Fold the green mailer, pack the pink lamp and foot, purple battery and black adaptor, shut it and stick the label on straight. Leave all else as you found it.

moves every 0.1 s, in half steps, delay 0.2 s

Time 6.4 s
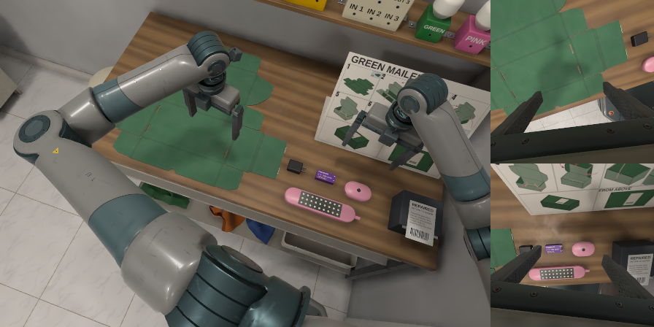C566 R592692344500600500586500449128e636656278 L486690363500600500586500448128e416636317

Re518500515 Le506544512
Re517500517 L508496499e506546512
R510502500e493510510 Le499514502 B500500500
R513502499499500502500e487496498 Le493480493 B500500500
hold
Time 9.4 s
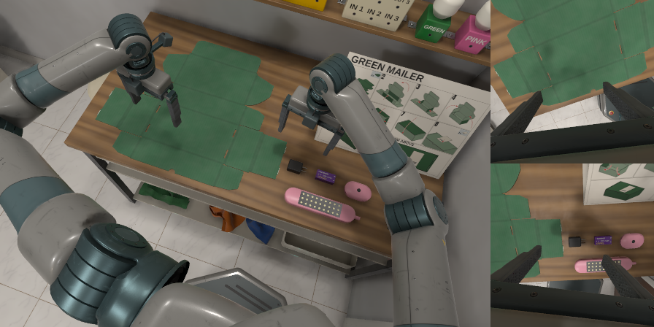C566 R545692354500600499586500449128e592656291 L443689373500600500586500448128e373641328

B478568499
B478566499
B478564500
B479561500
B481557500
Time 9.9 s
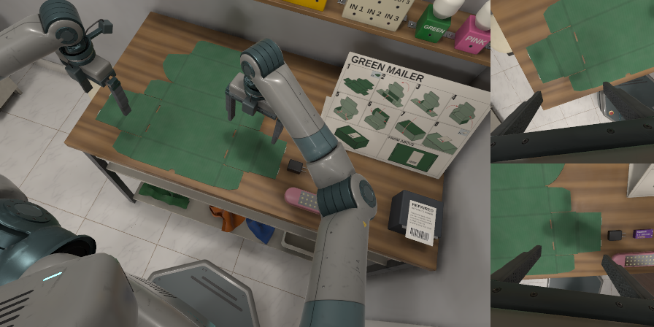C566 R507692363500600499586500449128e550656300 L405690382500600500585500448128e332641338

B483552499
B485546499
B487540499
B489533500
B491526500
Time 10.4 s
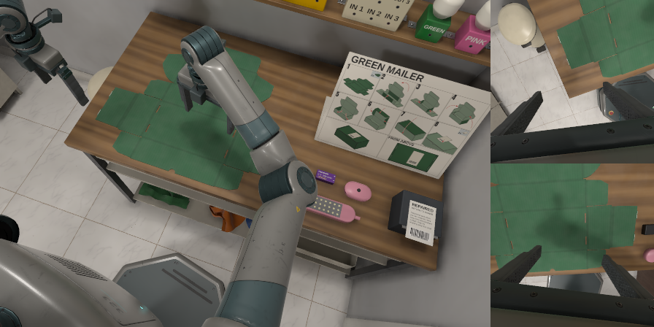C566 R481692369500600499586499449128e528656305 L379690388500600500585500448128e310641343

B494518500
B497510500
hold
hold
hold
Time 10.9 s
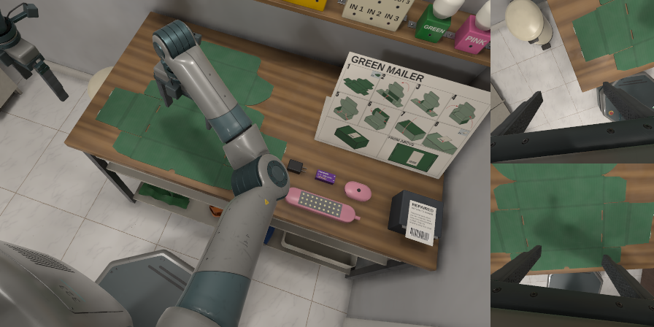C566 R468692372500600499586499449128e515656308 L367689390500600500585500448128e297641346

hold
hold
R500498497 L500498497
L510500497500504497500
L523506499499512494500e511510508
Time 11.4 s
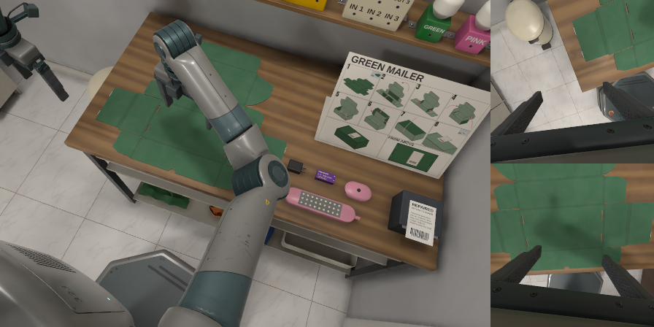C566 R469692372500600499586500449128e515656308 L367689390500600500585500448128e297641346

L540514499497524490500e515514513
L556520500498534486500e522518518
L575524501497546480500e530522524
L592526501499554477500e536522528
L608528500500564473500e543524533
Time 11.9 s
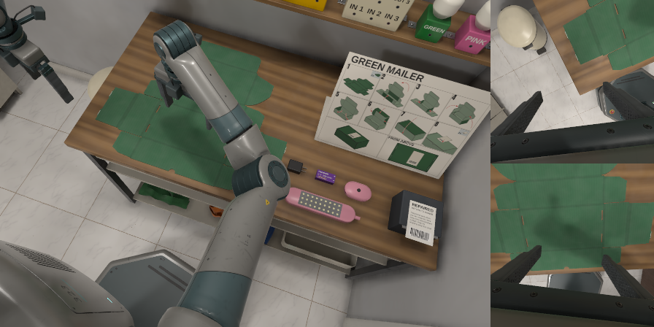C566 R469692372500600499586500449128e515656308 L373692391505600498577494437128e300643349

L619526501504570471500e545518537
L628524500506574467500e550514540
L630518499510574468500e553508543
L630514499512574469500e559508544
L624510497516572470500e558500543
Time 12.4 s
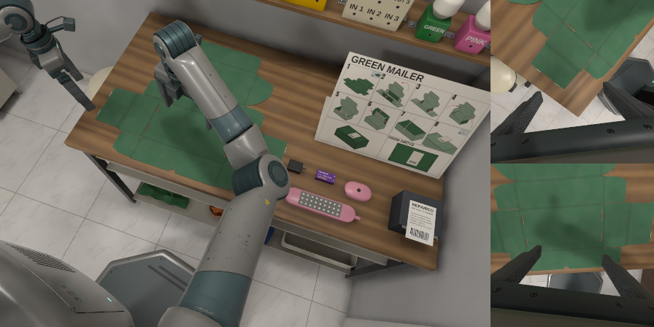C566 R469692372500600499586500449128e515656308 L394698391520598492543484411128e307646355

L616506499517566473500e554494541
L604504498517560476500e552494537
L590500497516552477500e546490532
L573498498515544482500e538490527
L554496499512532486500e529490521
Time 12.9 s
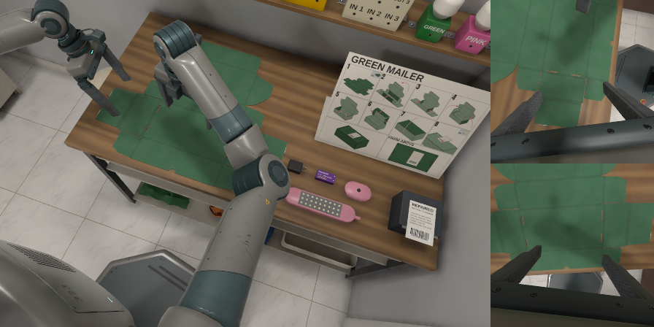C566 R469692372500600499586500449128e515656308 L420701392535593487488491401128e321646365

L536496498509522491500e520494514
hold
L508498499
hold
hold
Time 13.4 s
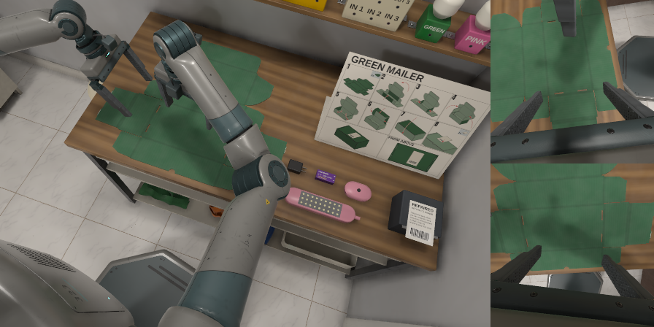C566 R469692372500600499586500449128e515656308 L429700392540591486468499405128e325644368

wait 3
L501496496
L502494494
hold
L501496496
hold
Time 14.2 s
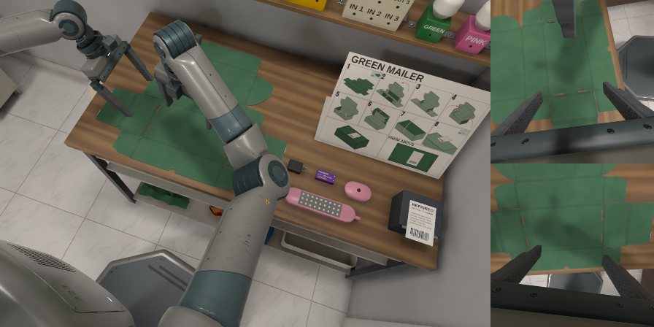C566 R469692372500600499586500449128e515656308 L430700392540591486468499405128e325644368

hold
R495508479504474491460e521480498 L544518500501500498460
R489520460507448483460e544458497 L592538501501500498460
R484530442510426475460e557434499 L632556500501500498460
R485536438510420473473e559420500 L644560501502500501461
R485536435510418473500e545412505 L643562503
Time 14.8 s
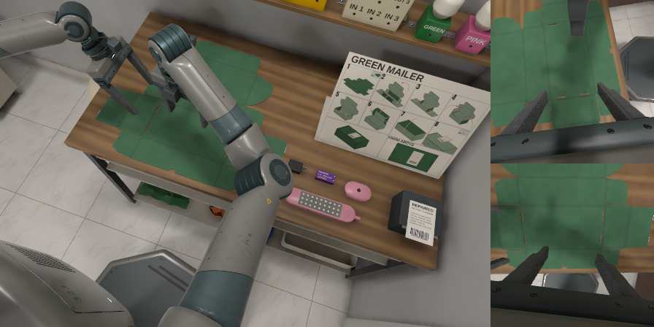C566 R468693370504600502591497459088e518654308 L435703392540590486468500405090e329647370

R482534436508418471500e532430503 L635564503
R482534436508418471500e519456501 L611574502
R478534438507416473500 L583580500
R478534438508416474500 L546582501
R477532439510418473500 L523572499
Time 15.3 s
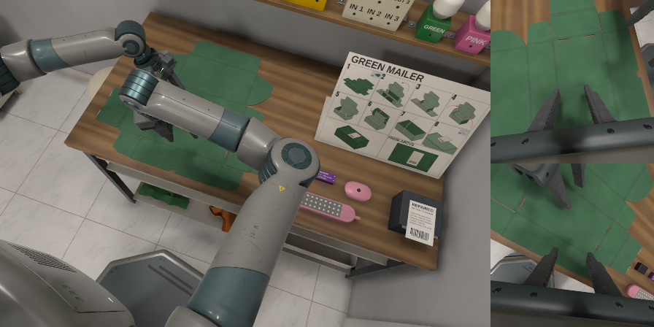C566 R464701358520597517597478514061e527639308 L463716393540591486468499405051e356657375

R474530440510418473500 L506554499
R473532442510418473500 L501536498
R475532445510418473500 L498526499
R477538449510422473500e495486507 L498520499
R479552453508436479500 L501512498
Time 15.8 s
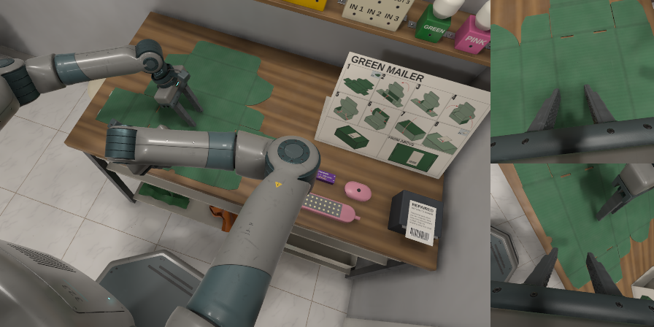C566 R459708346523590537567458562061e527637308 L469730393540591486468500405051e363664373

R482570460504454483500
R488582472501474491500e494554491
R495580487e497568483
R499556494
hold
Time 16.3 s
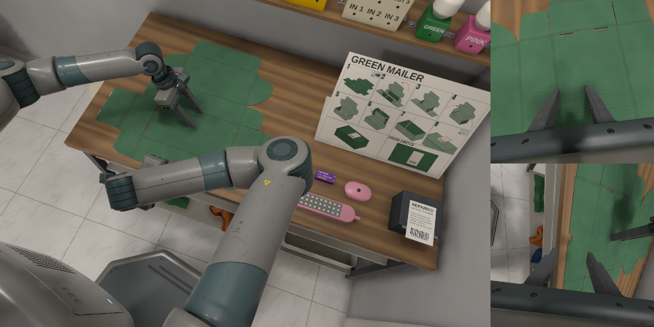C566 R455719337517585550528447580061e525640309 L469732393540591487468500405051e363665373

R501508498
hold
hold
hold
hold
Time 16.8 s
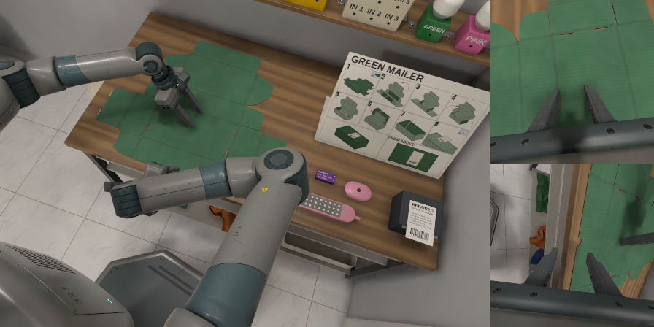C566 R455727336517585550527447580061e525647307 L469732393540591487468500405051e363665373

hold
R501496498
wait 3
R501518498 L501514498
R501536498 L498518496
R501548498 L489518485
R501544498 L475518473
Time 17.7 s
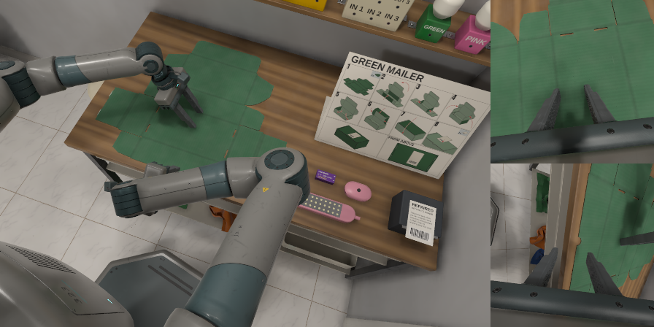C566 R455728336517585550527447580061e525648306 L469732393540591487468500405051e363665372

R501530498 L459518454
L446520442
L444520441
L451520448
L465520463
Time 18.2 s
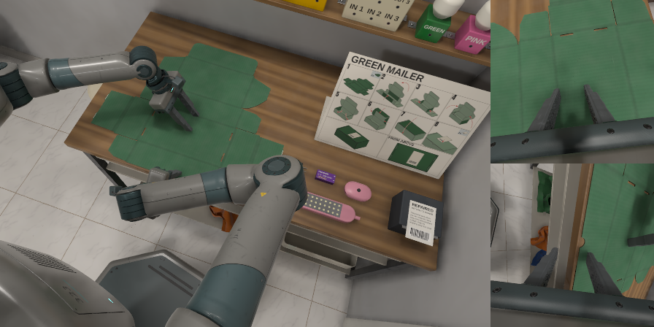C566 R455735336517585550527447580061e524652305 L465732389541590487468501405050e356666371

hold
hold
L493520490500502503500
hold
hold
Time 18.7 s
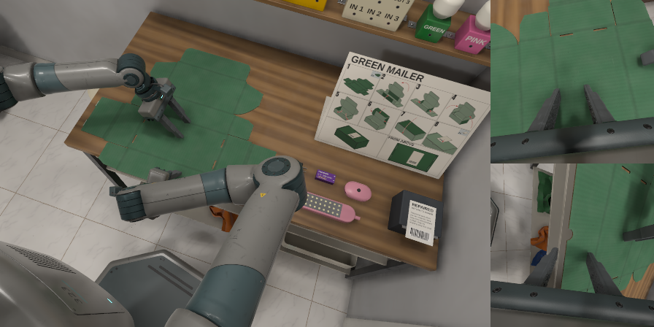C566 R455735336517585550527447580061e525652305 L459732383542590487469501405050e350666369

R505490511500498500500
R511480522
R513462526496498502500
R509448521488500504500e524442507
R509436521477500508500
R516430533469500510500
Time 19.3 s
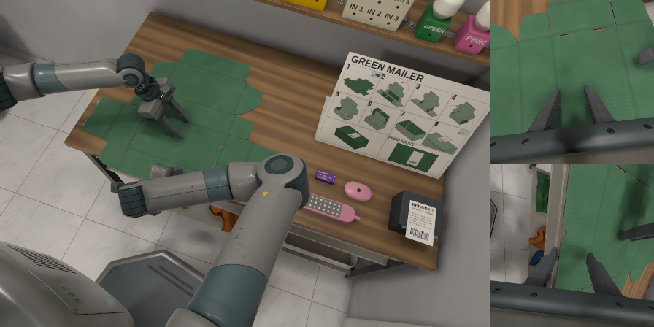C566 R456732339516585550527447581061e526649305 L459732383542590487469501405050e349666369

R520434551459500513500
R526438567452500515500
R530452585451502517500 L493520490
R534470600456502518500
R535492603471502514500
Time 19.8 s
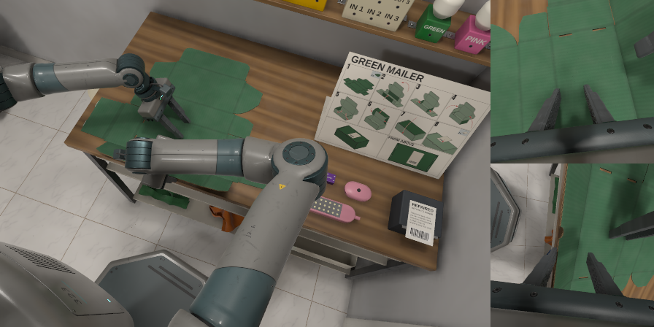C566 R459720345510596527529471591062e532634306 L459732383542590487469501405049e349666369

R534510597
R529526584
R525538569503500500500
R519542550
R512536531
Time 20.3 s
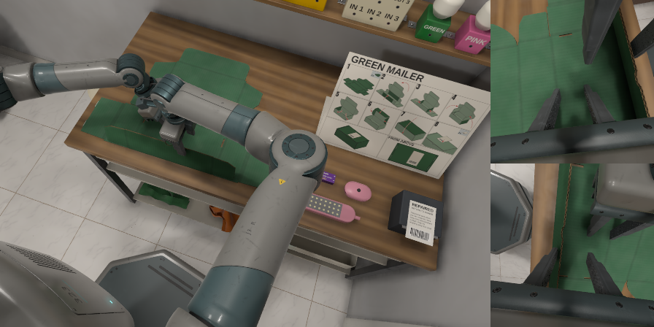C566 R465719366501600505531495595061e527633309 L459732383542590487469501405049e349666369

R504506505
R495480479e511480498
R486464451e526472491
R476460427e530470489
R469480405494500501500e526490487
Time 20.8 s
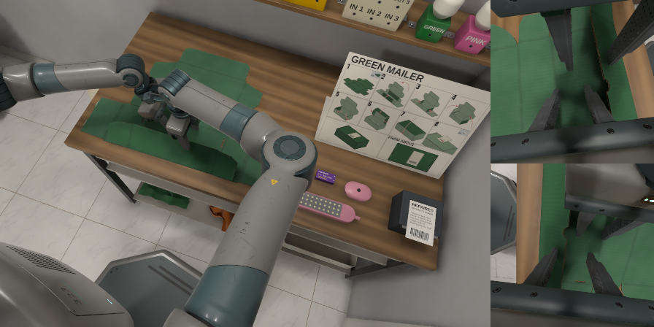C566 R466722369501600505531495595061e526635309 L459732383542590487468501405049e349666369

R467502398488500504500
R475512421487500505500
R485508452490500503460
R495502479496500502460
R500500493497500500460
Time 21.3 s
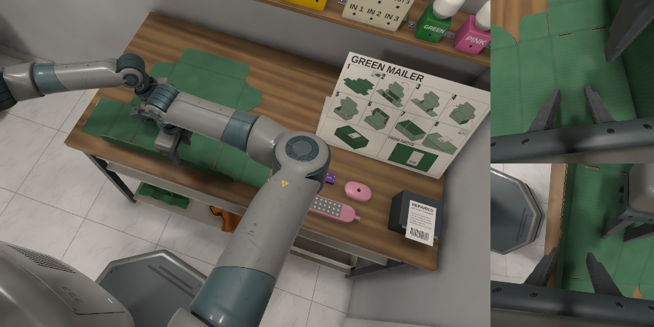C566 R461719352500600501531499595056e531633307 L459732383542590487468501405049e349666369

hold
hold
hold
R503498500500500500500 L493488490
L493458490
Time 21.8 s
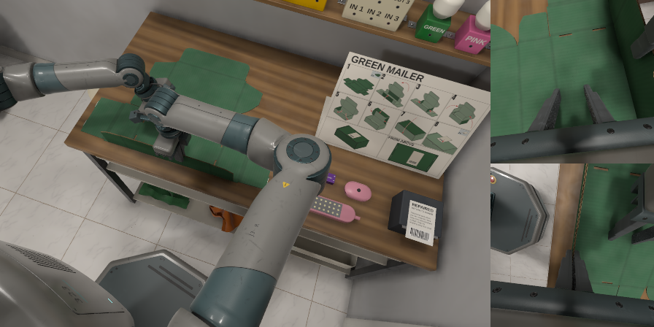C566 R460719351500600500531500595003e531633307 L459732383542590487468501405049e349666369

R500498493 L494428491
R494498484501504498500 L498408503502500501469e499454522
R488498475 L490428532
R488500472500504500500 L478458565500502500500
R491500479 L470492591
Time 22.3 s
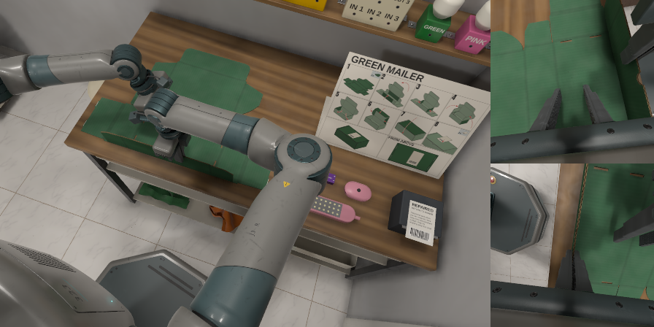C566 R460719350500600501532500595003e532633307 L458721382540591487468501405030e348662371

L468516597500504500500
L473538576
L483552552
L492556526
R500496497 L497550510
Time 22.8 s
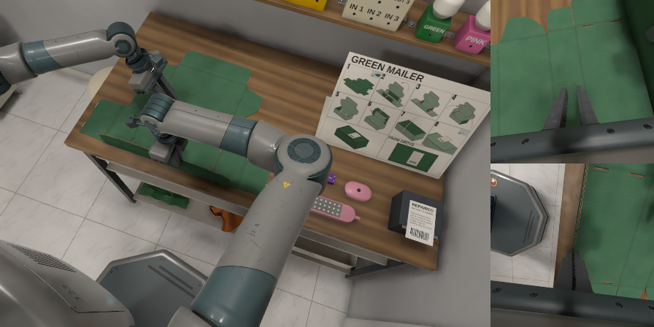C566 R459719347500600501533499594003e532633306 L452722399540590486466500406020e348657373

R500480500494500501500 L499540502
R504460505490500503500 L498532499
R507430517484500506500 L500526497
R512406531477502508500 L501520498
R519388553471502509500 L501516498
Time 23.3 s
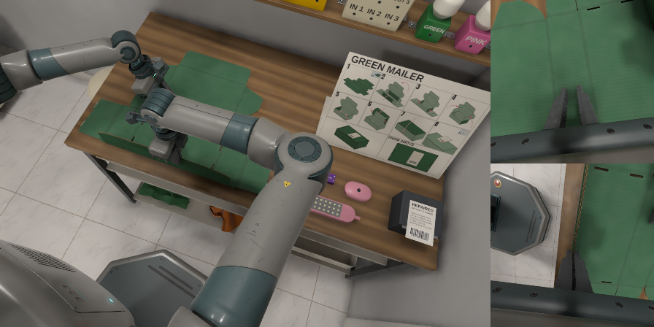C566 R459715348499600497533503594003e532632307 L452732402540591486466500406020e350662372

R525382572470502511500
R532392586470502511500
R535408593474502509500e418460543
R532432586480502508500e416468539
R525452569487502505500 L500518497e506506499
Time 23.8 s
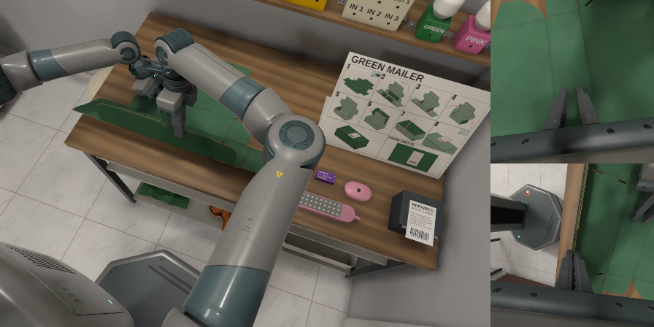C566 R463694360491596475532527591003e526624311 L452732402540590486466501406020e350662371

R510482524498502499500
R494508481511502495500
R479540439520500492500
R471564416524500490500
R469588409527500490500
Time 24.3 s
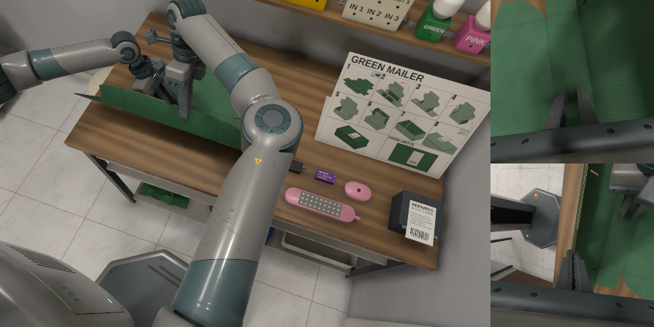C566 R466688367489595470532532589003e516619315 L452732402541590486466500406020e350662372

R469604412530500489500
R474610425529500491500
R480608442527500490500
R486592461520500492500
R491572474516500494500
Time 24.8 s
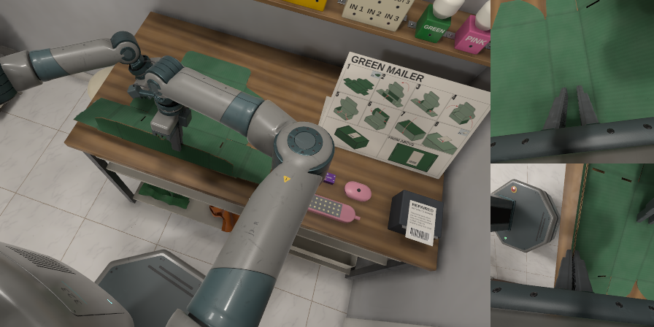C566 R460706351496599490533510594003e530625309 L452732402541590486466501406020e350662372

R496546485
R499524492503500500540
R499508494500500500540
R500502497499500502540
R501500498500500500515
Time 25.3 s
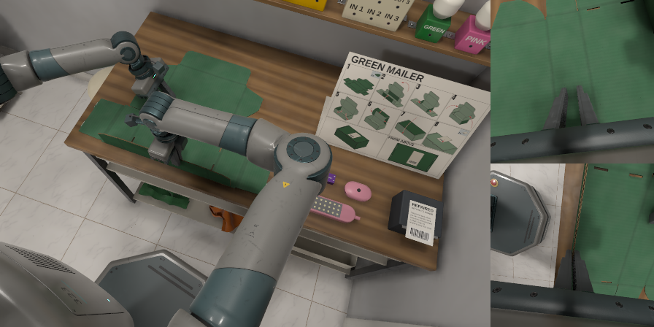C566 R459718347500600500533500594020e531632307 L452732402541590486466501406020e350662372

hold
hold
R501496498500500500530
R512464501
R529424504502500501500 L500514497
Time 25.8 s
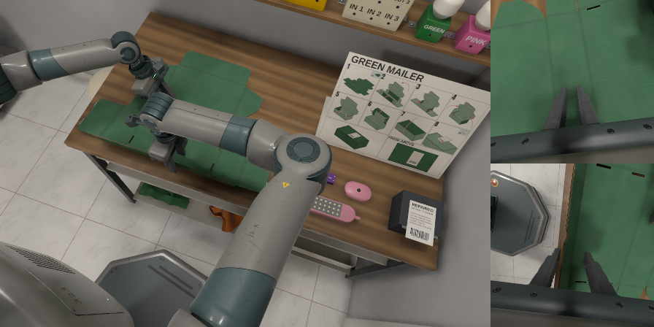C566 R459718347500600500533500594064e531632307 L452732402541590486466501406020e350662372

R566416510502500504500 L500476497
R604440515503500510500e585460445 L500426500500498503540
R635474517504500512500 L497388522499494509540
R649492517505500513530 L490372552499488519540
R650512510506500516500 L480404591497480532540
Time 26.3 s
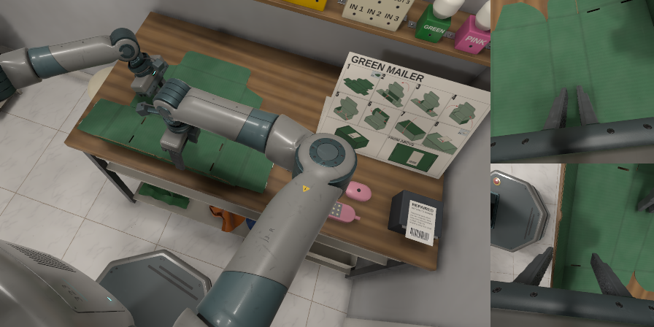C566 R470707349497600501533500594080e539625303 L452727402540591486467500406020e350661372

R644532504507500517500 L472442622494472543540
R631554495508500520500 L470474633494470547540
R615568486508500520500 L470486628494470547540
R592580481507500517500 L473490611496474544540
R569584482505500513500e529556442 L476490593498476538540
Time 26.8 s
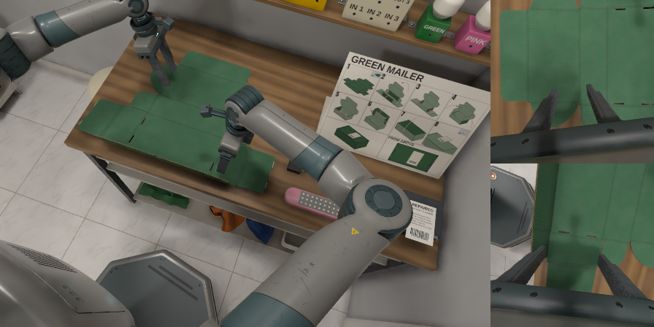C566 R499712351484599505533500594110e560629283 L447712423519597487483490402074e363648379

R544580487e511548466 L481490565500484527528
R522572493e498538489 L486494537501490516500
R508556496
R500542497
R498532499
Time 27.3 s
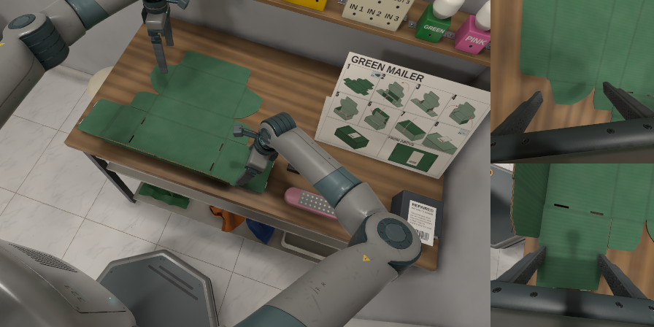C566 R511728349477597507533501594110e566640272 L443710439501599486499486401128e388638382

R500532497
R500528497
hold
hold
hold
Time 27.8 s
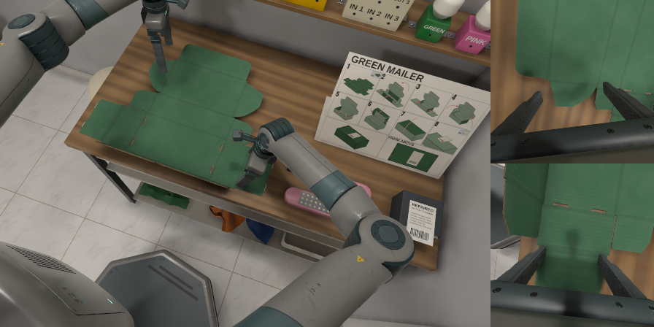C566 R511732349477597508533500594110e565643272 L443710439501599486499486401128e389638382

hold
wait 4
L502500501
hold
hold
hold
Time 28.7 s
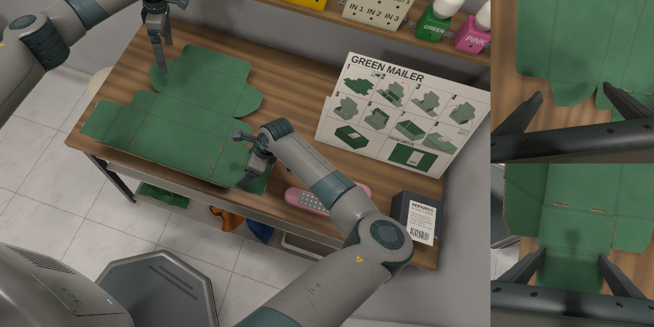C566 R511732349477597508533500594110e565643272 L443710439501599486499486401128e390638382

L501506498
L502546497
R500528497 L502590494
L501614491
L500608493
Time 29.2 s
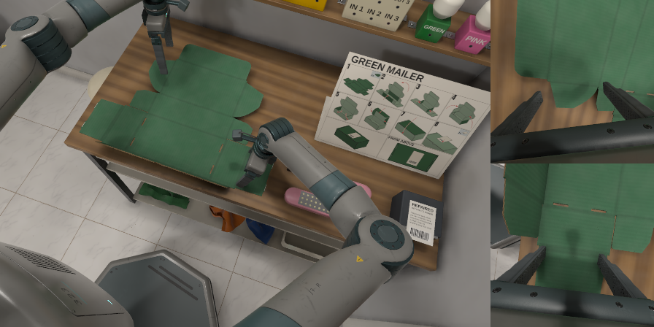C566 R511732349477597508533500594110e565643272 L443713439501599486499486401128e391639381

L498574486
L493538478e477520498
L490502476
L488474475501504498500
L485432472500508493500
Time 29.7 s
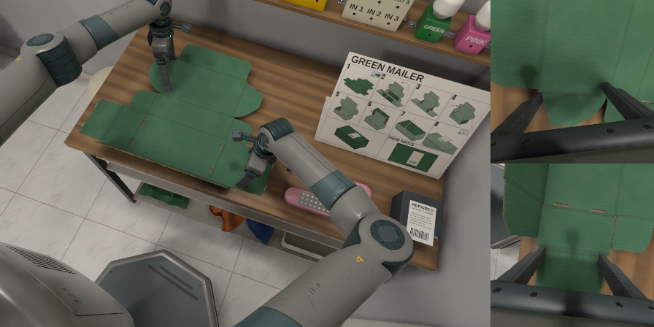C566 R511732349477597508533500594110e565643272 L442730436500599487499487401128e391648379

L480392466500514490500
L474368450499518487500
L467364435499520487500
L462372419500522486500e375460500
L458382407500522486500
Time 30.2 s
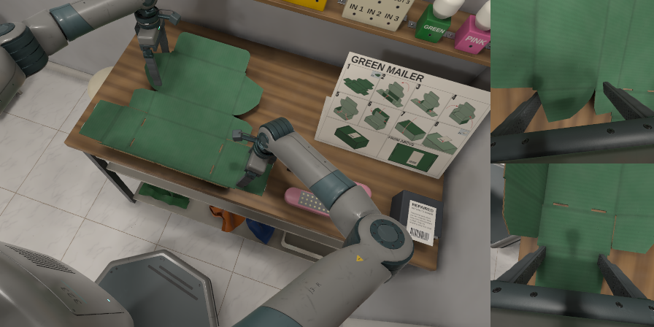C566 R511732349477597508532500595110e565643272 L439713430505599488491489401128e375644381

L453398393499520484500
L449414381499520484500
L441438368500522483500
L435464356502524480500
L436498347499520480500
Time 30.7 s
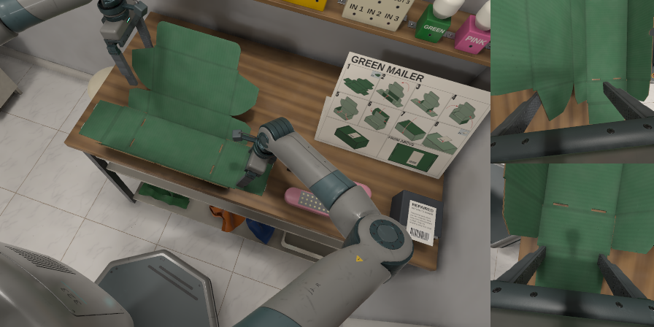C566 R511732349477597508532500595110e565643272 L430691411515598490476494403128e348637379

L440528345497512483500e373500437
L450560357
L456580371
L464596389
L468602406
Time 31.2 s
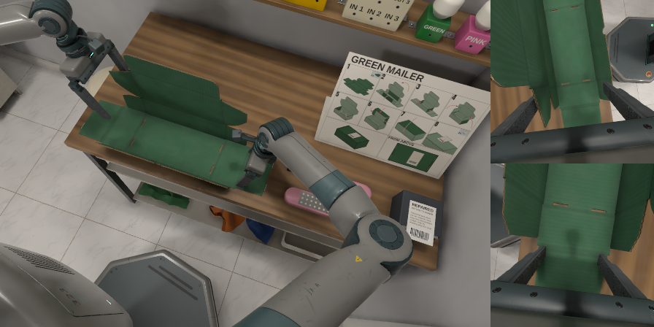C566 R511732349477597508532500595110e565643272 L417695379525596490466499406128e318637365

L476598427
L483588441496500499500
L486574454
L488560465
L492540477
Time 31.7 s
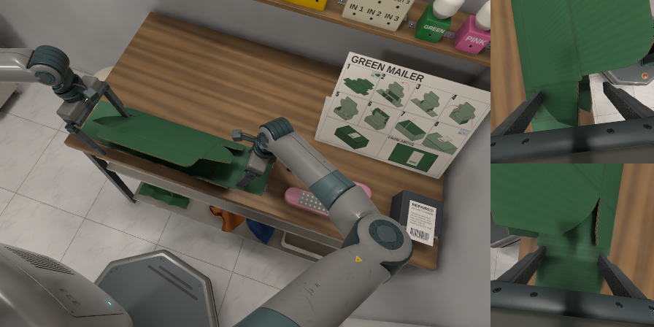C566 R511732349477597508532500595110e565643272 L412713364525596489466498406128e312641360

hold
hold
L499504494
L500480503
L507448515
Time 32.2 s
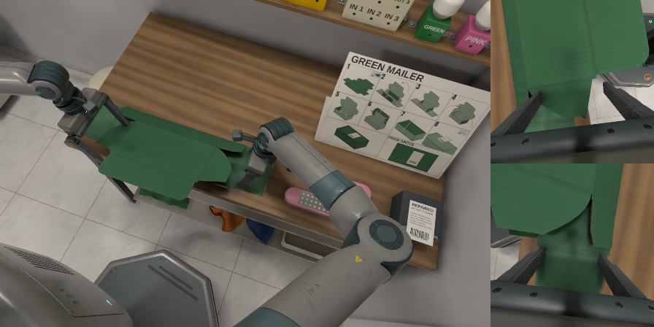C566 R511732349477597508532500595110e565643272 L411718361527596490466500406128e309643358

L515406538
L525376565
L537364597499500504500
L547370624501502506500e579470561
L557394648503500510500
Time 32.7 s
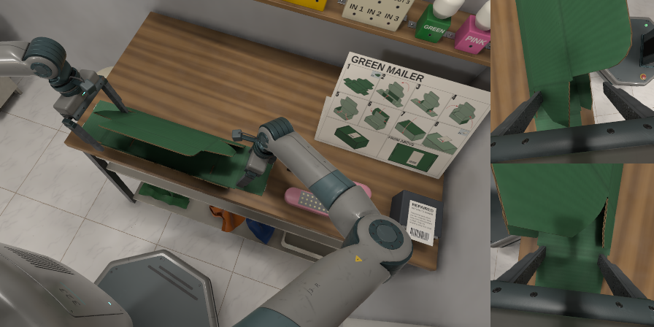C566 R511732349477597508532500595110e565643272 L413704368526596488466498406128e312640360

L560416658505500513500
L552424637510498517500
R501520496 L538420598515498520460
R503476495 L514428525519498528460
R506428492500508503460 L494446464519500535460e549454525
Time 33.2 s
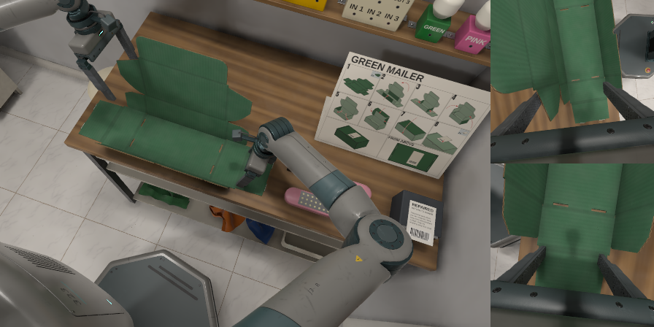C566 R511732349477597508532500595110e565643272 L423683397518598490466497406128e331635373

R508406479491536513460 L486470446516500529460e527464514
R507406463482568526460 L489482460510500517460e514476508
R505436447472596536460
R508454444467610543460e543502411
R509464443466616545461e543504401
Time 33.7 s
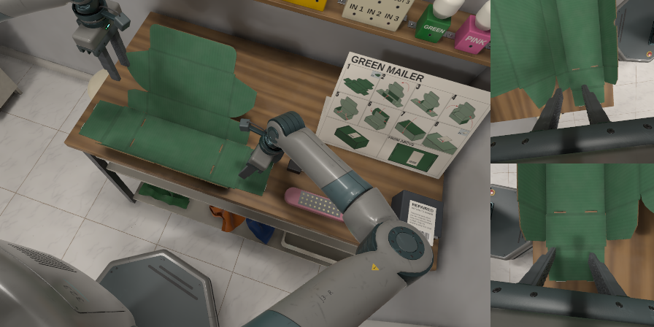C566 R512719345471595508552509585055e569638268 L423675394501600501467501406041e341628378

R509468445467610543500e540504398
R506474460477580533500e527506424
Re513504460
R499494492
hold
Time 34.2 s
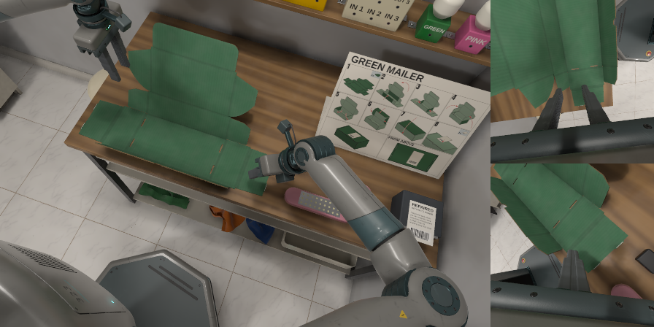C566 R514712335454587516587541526000e578638248 L423675393500600501467501406041e341627379

hold
R500500497
R500500497500500500500
hold
L498498496
L499498494
